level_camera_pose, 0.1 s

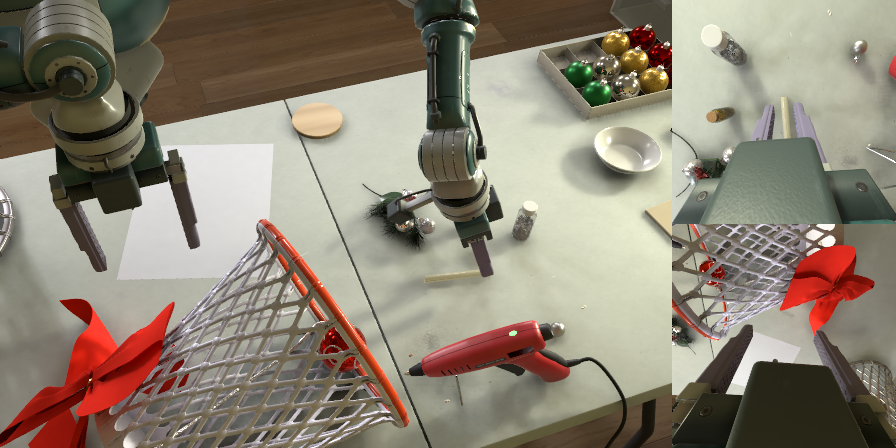R -190 502 385, 0 100 0, -95 0 -31, 80. L 202 729 536, 34 94 5, 14 0 -99, 24. Camera 769, 0 77 64, 100 0 0
R453625346500600500405500469080 L551682384534594505514500401024

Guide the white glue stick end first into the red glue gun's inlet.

L553686384534594505514500401020
